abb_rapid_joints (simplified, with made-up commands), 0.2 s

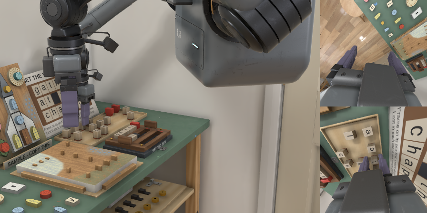R joints 16 92 -53 85 -53 4 35, 285 -650 41, 0 0 -100, 78 -62 0, 30. L joints 138 -7 -122 119 -35 26 -146, 318 -46 268, 0 0 -100, 0 -100 0, 94. Torso joints 592. Base. Camera 319 927 587, -18 -94 -31, -98 19 0
T_ROB_R: MoveAbsJ [15.6,91.6,-52.6,85.5,-53.2,4.4,34.6], v10, fine, tool0;
T_ROB_R: g_MoveTo 30.4;
T_ROB_L: MoveAbsJ [138.0,-6.6,-122.2,119.1,-35.4,25.9,-145.6], v10, fine, tool0;
T_ROB_L: g_MoveTo 94.0;
Set_torso [591.6];
Set_base [0.0,0.0,0.0];

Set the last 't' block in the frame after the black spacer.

T_ROB_R: MoveAbsJ [15.5,90.9,-52.7,84.9,-52.9,4.1,34.3], v30, fine, tool0;
Set_base [-0.1,0.1,0.0];
